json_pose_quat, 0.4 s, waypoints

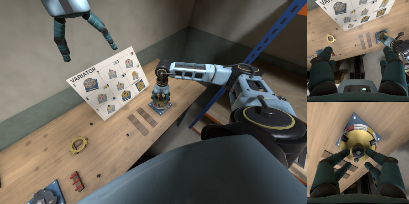R 423 -240 93, -7 4 -100, -57 -82 1, 34, tips 19 -26 131, 19 25 131, -19 25 131, -19 -25 131. L 472 -4 454, 0 0 -100, 0 -100 0, 112, tips 19 66 131, 19 -66 131, -19 -66 131, -19 66 131. Base. Camera 117 -34 619, 49 -25 -83, -45 -89 0
{"right": {"position": [0.423, -0.240, 0.093], "rotation": [0.009, -0.953, 0.300, 0.039], "gripper": 0.034, "thumb": [0.019, -0.026, 0.131], "index": [0.019, 0.025, 0.131], "middle": [-0.019, 0.025, 0.131], "ring": [-0.019, -0.025, 0.131]}, "left": {"position": [0.472, -0.004, 0.454], "rotation": [0.001, -1.000, 0.000, 0.001], "gripper": 0.112, "thumb": [0.019, 0.066, 0.131], "index": [0.019, -0.066, 0.131], "middle": [-0.019, -0.066, 0.131], "ring": [-0.019, 0.066, 0.131]}, "base": [0.000, 0.000, 0.000]}

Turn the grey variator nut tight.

{"right": {"position": [0.422, -0.259, 0.093], "rotation": [-0.012, -0.963, -0.266, 0.044], "thumb": [0.019, -0.025, 0.131]}, "left": {"position": [0.472, -0.003, 0.454], "rotation": [0.001, -1.000, 0.000, 0.000]}, "base": [0.000, 0.000, -0.001]}
